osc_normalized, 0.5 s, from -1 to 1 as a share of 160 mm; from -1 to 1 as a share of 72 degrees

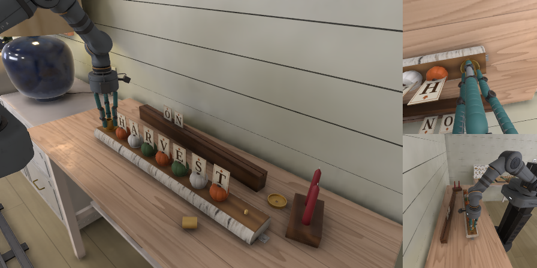R 496 224 76, 0 0 -100, -55 84 1, 29. Base. Camera 21 -674 570, 66 58 -49, 67 -74 3

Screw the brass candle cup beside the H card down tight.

[0.004, 0.001, -0.005, 0.001, -0.004, -0.191, 0.32, 0.000, 0.000, 0.000]
